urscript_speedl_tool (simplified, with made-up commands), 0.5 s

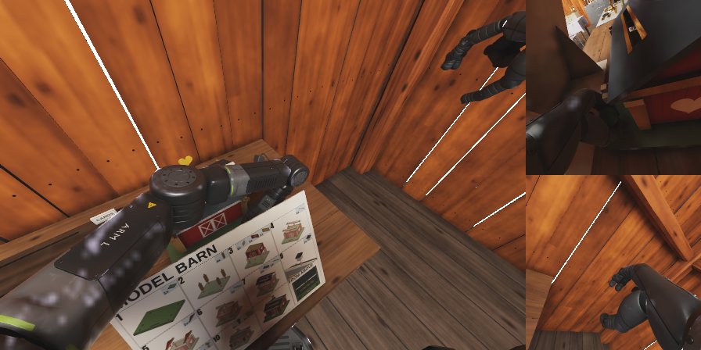R 339 140 353, -12 86 49, -20 -50 84, 51, tips 15 14 124, 24 80 125, 6 80 125, -10 40 66, -22 39 60. L -34 582 336, -21 97 11, 60 4 80, 16, tips 14 -35 125, 23 -67 125, 4 -65 123, -10 -40 66, -22 -39 60. Base. Head -4 46. Camera 1431, 0 73 68, 100 0 0

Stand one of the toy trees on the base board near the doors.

right: speedl(in_tool([0.000, 0.000, 0.000, 0.00, 0.00, 0.00]), a=5)
right: rq_move(118)
right: set_thumb([0.000, 0.000, 0.000])
right: set_index([0.000, 0.000, 0.000])
right: set_middle([0.000, 0.000, 0.000])
right: set_ring([0.000, 0.000, 0.000])
right: set_little([0.000, 0.000, 0.000])
left: speedl(in_tool([-0.005, 0.001, 0.021, 0.00, 0.00, 0.00]), a=5)
left: rq_move(251)
left: set_thumb([0.000, 0.000, 0.000])
left: set_index([0.000, 0.000, 0.000])
left: set_middle([0.000, 0.000, 0.000])
left: set_ring([0.000, 0.000, 0.000])
left: set_little([0.000, 0.000, 0.000])
set_base([0.000, 0.000, 0.000])
set_head([0.00, 0.00])
